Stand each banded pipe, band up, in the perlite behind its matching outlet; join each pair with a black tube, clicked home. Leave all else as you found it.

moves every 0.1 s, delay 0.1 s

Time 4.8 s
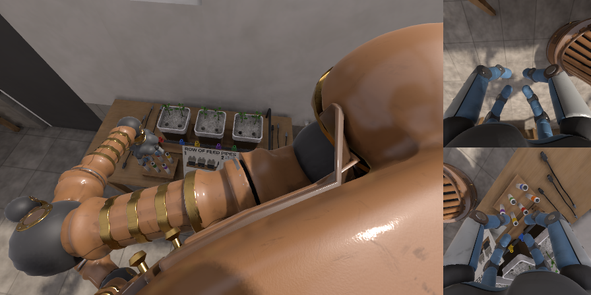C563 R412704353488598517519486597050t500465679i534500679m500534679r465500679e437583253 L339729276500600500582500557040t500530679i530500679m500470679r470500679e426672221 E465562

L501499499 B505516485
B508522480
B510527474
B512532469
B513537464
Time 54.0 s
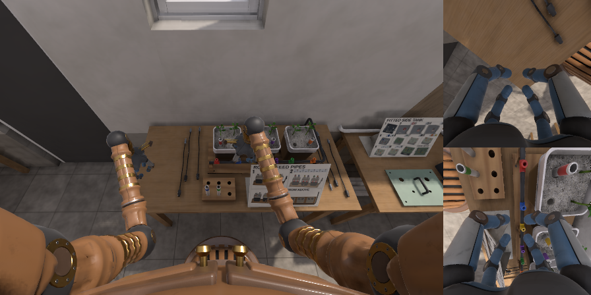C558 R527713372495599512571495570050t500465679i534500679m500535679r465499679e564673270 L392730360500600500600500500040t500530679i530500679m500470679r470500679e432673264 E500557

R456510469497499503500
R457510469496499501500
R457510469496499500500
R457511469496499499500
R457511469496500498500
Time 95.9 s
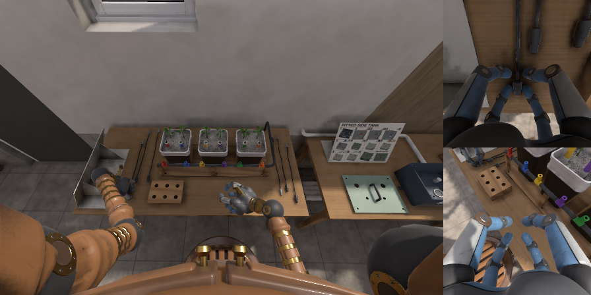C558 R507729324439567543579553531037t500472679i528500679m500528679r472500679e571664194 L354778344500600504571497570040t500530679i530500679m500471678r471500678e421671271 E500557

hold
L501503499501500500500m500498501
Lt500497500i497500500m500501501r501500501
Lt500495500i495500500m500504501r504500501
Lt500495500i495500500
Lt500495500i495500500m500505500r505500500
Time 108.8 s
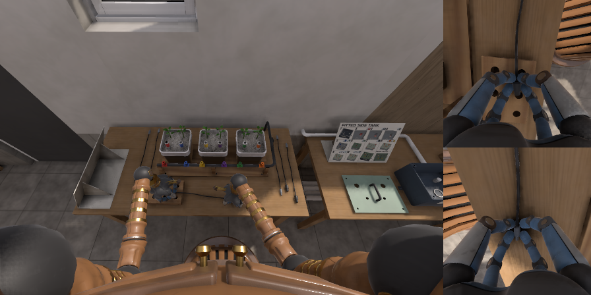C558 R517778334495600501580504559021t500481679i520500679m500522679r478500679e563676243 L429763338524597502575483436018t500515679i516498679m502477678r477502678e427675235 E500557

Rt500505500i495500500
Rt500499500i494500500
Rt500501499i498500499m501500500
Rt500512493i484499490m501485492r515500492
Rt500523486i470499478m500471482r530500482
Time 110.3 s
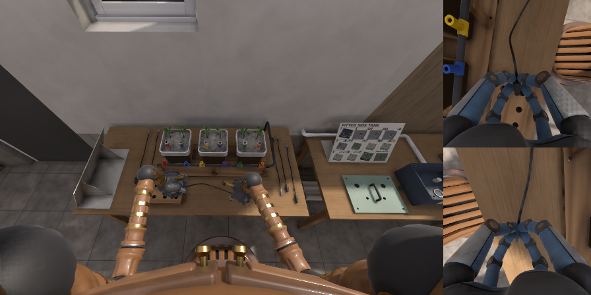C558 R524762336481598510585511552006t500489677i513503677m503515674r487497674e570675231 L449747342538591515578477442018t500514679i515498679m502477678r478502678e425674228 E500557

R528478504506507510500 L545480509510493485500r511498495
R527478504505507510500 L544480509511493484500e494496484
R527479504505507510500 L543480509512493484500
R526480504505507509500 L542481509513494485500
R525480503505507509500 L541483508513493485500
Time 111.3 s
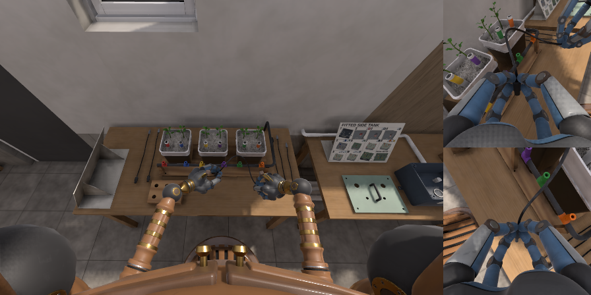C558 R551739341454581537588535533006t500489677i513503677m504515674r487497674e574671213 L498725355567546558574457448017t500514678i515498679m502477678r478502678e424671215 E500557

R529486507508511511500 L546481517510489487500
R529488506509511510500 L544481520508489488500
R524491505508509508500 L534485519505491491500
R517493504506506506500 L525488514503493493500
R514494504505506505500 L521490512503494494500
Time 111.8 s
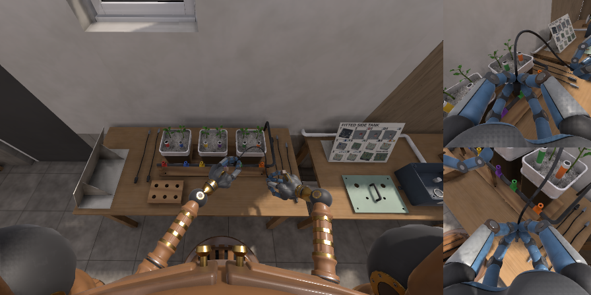C558 R566732346449565556585547522006t500490677i513503677m504515674r487497674e572669208 L521715365562521575572448455017t500514678i515498679m502477678r478502678e429673223 E500557

R513494503504506505500 L522489513502494495500t500494497i489502494m498509496r508498497e503504522
R517492504505507506500 L527487516501493494500r507498497e508504527
R522490506507509507500 L535482520502491492500i488502494m498509495r508498496e516504532
R527489507508510508500 L539484524502489492500t500492496i487502493m498511494r510498495e526503536
R528489507509510509500 L541483527502489492500t500491495i485502492m498512494r511498494
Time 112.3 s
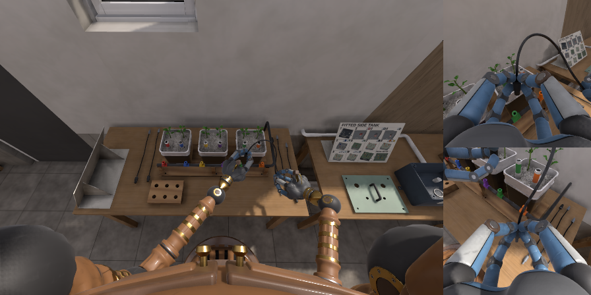C558 R576727350451553569582555516006t500490676i513503678m504515674r487497674e571669207 L535708374554512584571440463018t500514679i515498679m502477679r478502678e434675237 E500557

R528488507509510509500 L536490532502489491500m498513494r511498494
R527489507509509509500 L528499537503489491500
R521490506507507507500 L520506535503492492500
R514493504505505505500 L513511530503495494500
R506496501503503503500 L506511520
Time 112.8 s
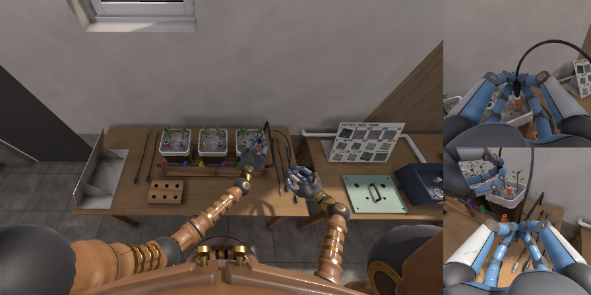C558 R590721354456534583574566512006t500490676i513503678m504515674r487497674e567671211 L552704393538499593566431472017t500514678i515498679m502477678r478502677e454674258 E500557

R501497499 L502507510
R499498498 L500504503500500500500
Lt500494497i489502494m498509496r507498497
hold
L499499499499500500500
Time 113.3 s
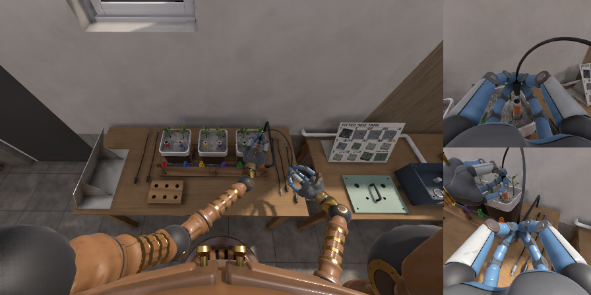C558 R592720355457531585573567512006t500490676i513503678m504515674r487497674e566671211 L554708399536496593565430472018t500514678i515498679m502477678r478502677e460672265 E500557

hold
L499499499
hold
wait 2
R498499499 L497499499
R497499499
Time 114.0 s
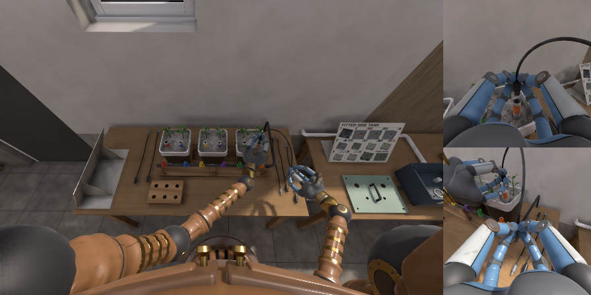C558 R592720355457531585573567512006t500490676i513503678m504515674r487497674e566671211 L554708399536497593565429473018t500514679i515498679m502477679r478502678e460672265 E500557

hold
hold
L499503498500500501500
L499507497t500490495i484502491m498514493r512498494
L499510497500500501500t500488493i480502488m498518490r516498491
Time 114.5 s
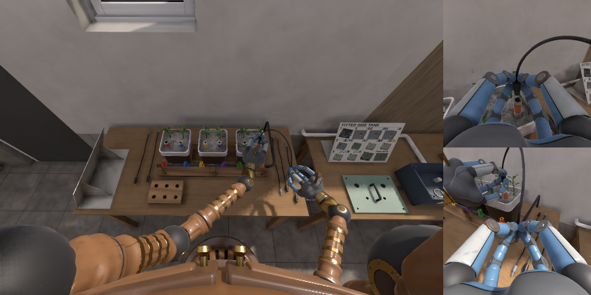C558 R592720355457531585573567512006t500490676i513503678m504515674r487497674e566671211 L554709398536497593566430473018t500514679i515498679m502477679r478502678e460672264 E500557

L499512498500500501500t500488493
L500512499500500501500t500488493i480502488
L500511499r515497492
L499511499
L498513499t500486492i477502486m498520489r517497491
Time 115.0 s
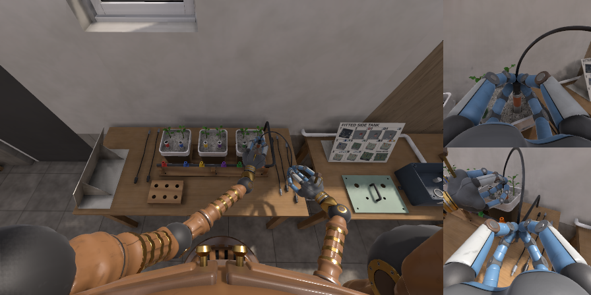C558 R592720355457531585573567512006t500490676i513503678m504515674r487497674e566671211 L554715398536498593567431473016t500513678i515498679m502477678r480503677e462671267 E500557

L498511498t500484490i475502484m497522487r519497489
L497511497t500482489i472502482m497524486r521496488
L497508497r520496488
L497508496498500501500
L497508495
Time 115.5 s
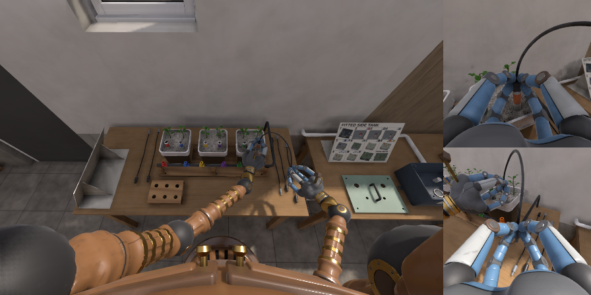C558 R592720355457531585573567512006t500490676i513503678m504515674r487497674e566671212 L554717399536497593567431472014t500514678i515499679m504480677r482505676e463671269 E500557

L497508495
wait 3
L497507495t500485490i476501484m496519489r516496490
L497506495t500497495i491501492m496507495r505496496
L497504495t500511499i509501498m496494501r492496502
L497502495t500515501i515500500m496489503r487496504
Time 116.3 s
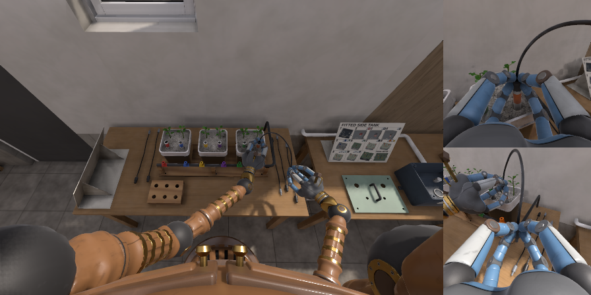C558 R592720355457531585573567512006t500490676i513503678m504515674r487497674e566671211 L554717398536498593567431473016t500516678i516500679m505481676r482506675e462671268 E500557

L496499491t500515501i515500500m495487503r486495504
L494494485t500508502i510500502m496489503r491496503
L489493476i503500501m496492502r497498501
R498499499 L486492469500502499500t500499500r500499500
R493500501501502500500 L484493463499506498500m500501500
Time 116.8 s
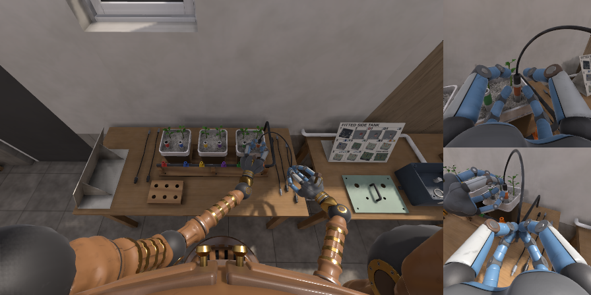C558 R592720355457531585573567512006t500490676i513503678m504515674r487497674e566671211 L551716390536499593567431473045t500531679i531500679m499467680r469500679e457673261 E500557

R486501504503503501500 L481495460499509497500m502503499
R475502509506502502500 L476497459499511497500m502504499
R466503513509501503500 L472498460499513497500
R461504516509499505500 L464500466498513499500
R460505516508499506500 L457501472496511502500
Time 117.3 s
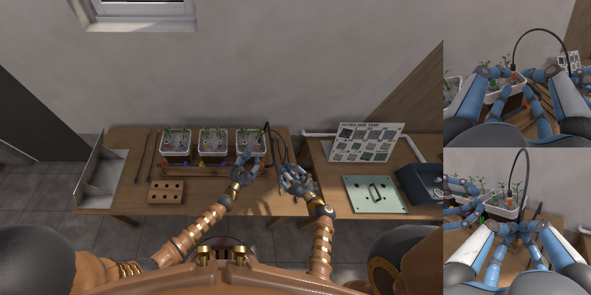C558 R580721360459521589570569517006t500490676i513503678m504515674r487497674e564671211 L540714369553501585558427464041t500530679i530500679m500470679r469500679e437676241 E500557

R462506517508501505500 L451501476494510506500
R466508517508503504500 L449500477492509508500
R474511520508505503500 L448499478490507509500
R483515522508507502500 L450500477488504511500
R492515520507506501500 L453501477488500512500e469484470
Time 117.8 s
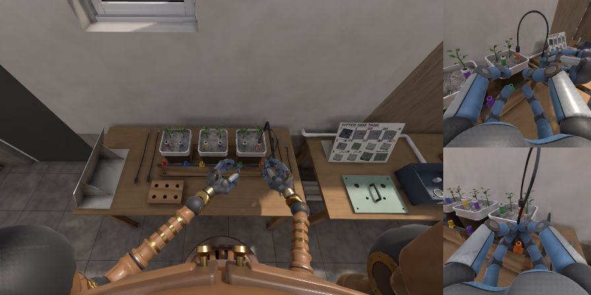C558 R563726371462503592566571525006t500490676i513503678m504515674r487497674e560673218 L514716355564522574563430467041t500530679i530500679m500470679r469500679e408670228 E500557

R498515513504504501500 L456501478489497511500e485486464
R501510505 L462500480490494510500e500490462
R501505501500501500500 L470500483492493509500e510493464
L481500489495495506500
R500500499 L490501494497497503500
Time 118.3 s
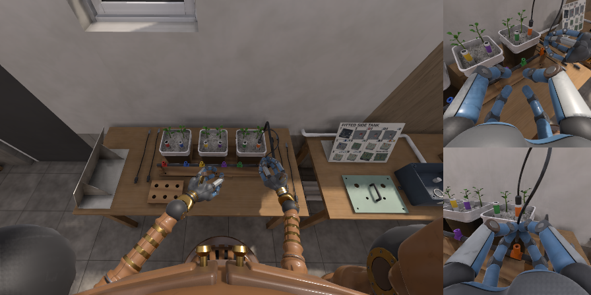C558 R562731376467497594566571525006t500490676i513503678m504515674r487497674e559675228 L493717345552547572577438485041t500530679i530500679m500470679r469500679e401663210 E500557

hold
hold
hold
hold
hold
hold
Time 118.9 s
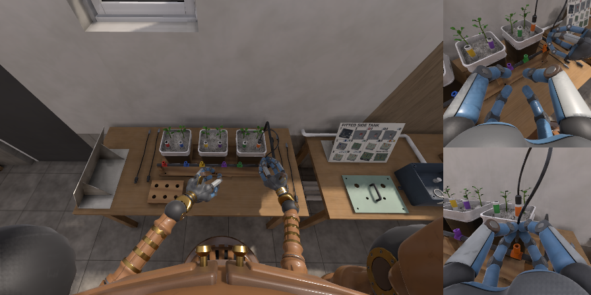C558 R562731376467498594566571525006t500490676i513503678m504515674r487497674e559675228 L491718344550549572578439487041t500530679i530500679m500470679r469500679e403663206 E500557

R501499499
L501500499
hold
hold
hold
R500503499500500499500 L500499499
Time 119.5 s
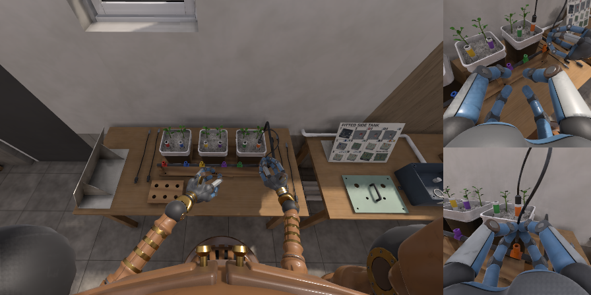C558 R562731376467498594566571525006t500490676i513503678m504515674r487497674e559675228 L492718344550549572578439487041t500530679i530500679m500470679r469500679e403663207 E500557

R499506500500500497500
R499508500501500497500
R499510500501500498500
R499511499500500498500
R499511499
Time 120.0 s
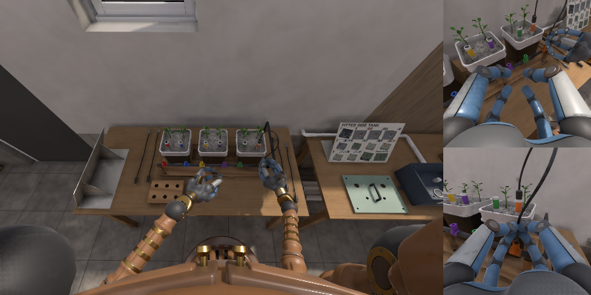C558 R562736376467498594569568525006t500490676i513503678m504515674r487497674e559675230 L492718344550549572578439487041t500530679i530500679m500470679r469500679e403663207 E500557

R500512499
R500513499
R500512498
R501512497
R501509497
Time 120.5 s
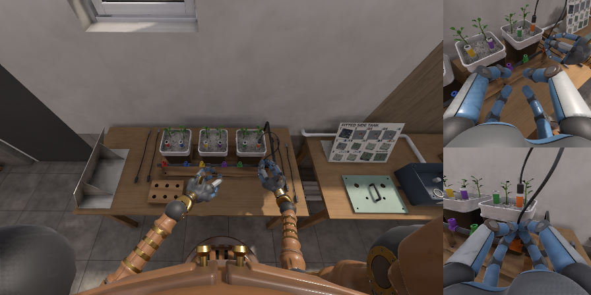C558 R562740377467497594569567526006t500489677i513503678m504514674r487496674e560675235 L492718345550549572578439487041t500530679i530500679m500470679r469500679e404663207 E500557

R502508496
R502508495
R502508494
hold
hold
hold
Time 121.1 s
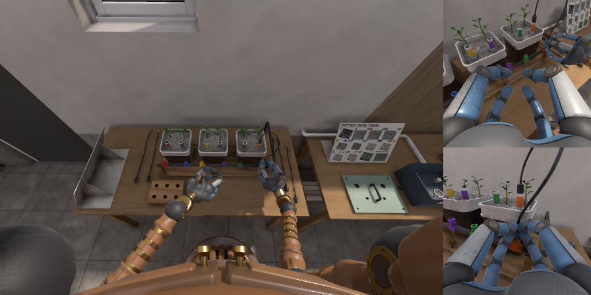C558 R562740377467497594569567527006t500489677i513503678m504514674r487496674e560675235 L492718344550549572578439487041t500530679i530500679m500470679r469500679e404663207 E500557

R502507495t500521485i467497474m496475482r524504482 L480505504498496502500
R502505495t500507494i484497488m496489493r510504493 L460511508496491503500
R502503494t500490500i506498498m496507502r492504502 L452514509496488504500e512498485
R502502492t500484502i514498501m496514505r485504505 L454514509499485505500e521500483
R504499487t500483503i516498502m495516506r484505506 L458512508501484506500e529502482
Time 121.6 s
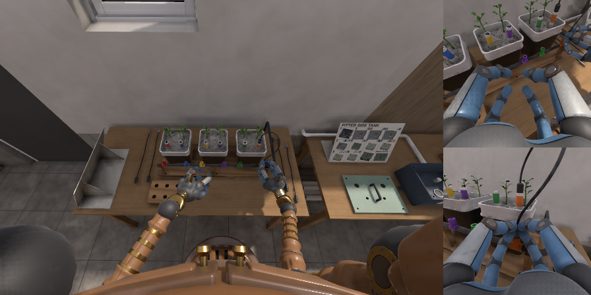C558 R562740376467498594569567525013t500484676i515501676m503516675r484496674e560675233 L475723348537554576582442501041t500530679i530500679m500470679r469500679e406662203 E500557

R506494483t500490502i512499503m498511504r489502504 L462511506501484506500
R508492479t500498501i504500501m500503501r496501501 L464510506501484506500
R509493475r500500499 L465510507500484506500
R512492470 L463511508498483507500e545506499
R516489465r501500500e499493471 L460512510496483507500
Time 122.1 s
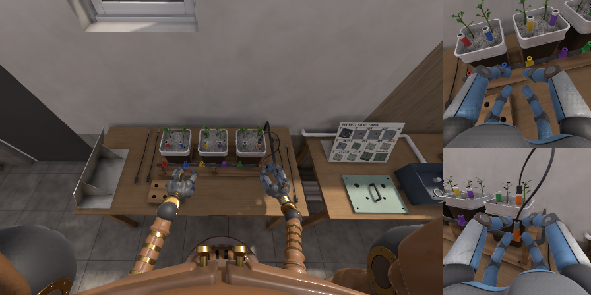C558 R566737365467499594570568525037t500472679i528500679m500529679r472500679e557674224 L453729353508556583584451525041t500530679i530500679m500470679r469500679e425664196 E500557

R517488463 L456513510493483507500
R514489467 L453513510490484507500
R511492476 L451513511487486506500
R506496488 L450513512484489504500
R502498496 L449513512482492501500
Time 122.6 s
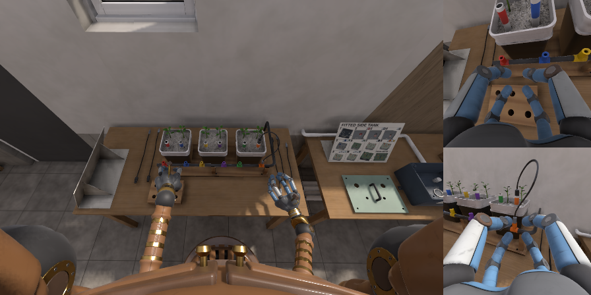C558 R574732349467500594570568524037t500472679i528500679m500528679r472500679e556670210 L426737358479568570578468554041t500530679i530500679m500470679r469500679e440669205 E500557

L448513512481494499500
R499500500 L448513511481497497500
L449513511481499494500
L450514510481500493500
L450516510483501492500
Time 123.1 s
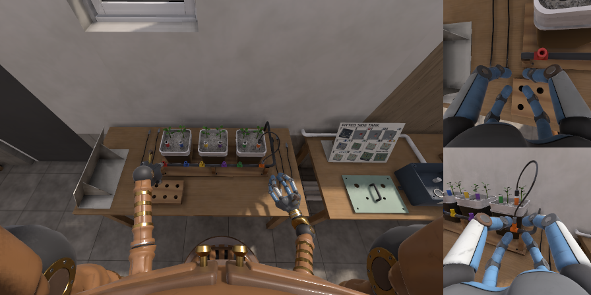C558 R574732349467499594569568525037t500472679i528500679m500528679r472500679e556670210 L398745363480589541573485567041t500530679i530500679m500470679r469500679e439675230 E500557

L451517510484502491500
L451517509486502491500
L453517509488501491500
L455520508488500493500
L460522508489499495500
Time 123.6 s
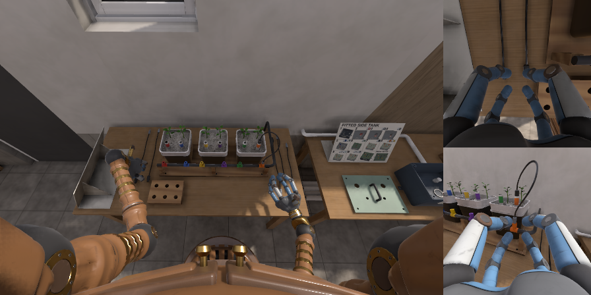C558 R574732348467499594569567525037t500472679i528500679m500528679r472500679e556670209 L373756368497599517573491568041t500530679i530500679m500470679r469500679e433673266 E500557

L473522506492498498500
L485519503494497501500
L495511500
L500502499499499502500
hold
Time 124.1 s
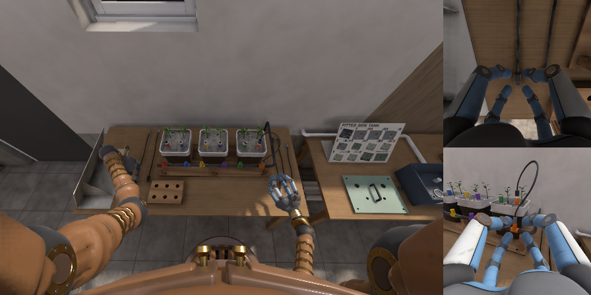C558 R574732348467499594570567525037t500472679i528500679m500528679r472500679e557670208 L362766369501600504571496571041t500530679i530500679m500470679r469500679e423665287 E500557

hold
hold
hold
hold
R501500500 L501500500
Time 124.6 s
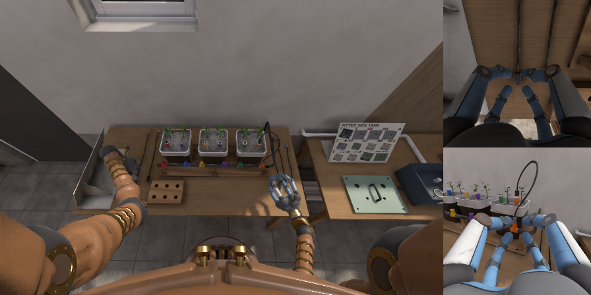C558 R574732348467499594569567525037t500472679i528500679m500528679r472500679e556670209 L362766369500600504571497571041t500530679i530500679m500470679r469500679e423665287 E500557

hold
hold
hold
L501506498500501500500
L501513497
L501516498500501500500
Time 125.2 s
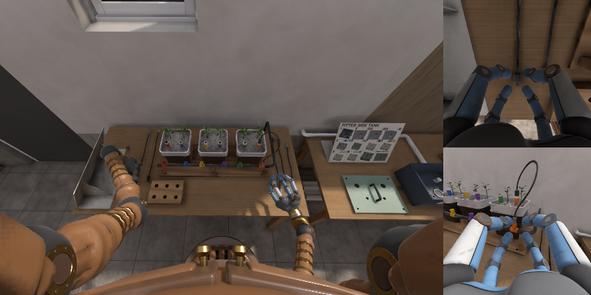C558 R574732348467499594569567525037t500472679i528500679m500528679r472500679e556670209 L362768370500600504571497570041t500530679i530500679m500470679r469500679e423665288 E500557

L501515499
L500514499
L500513499
L501510499
L501505499
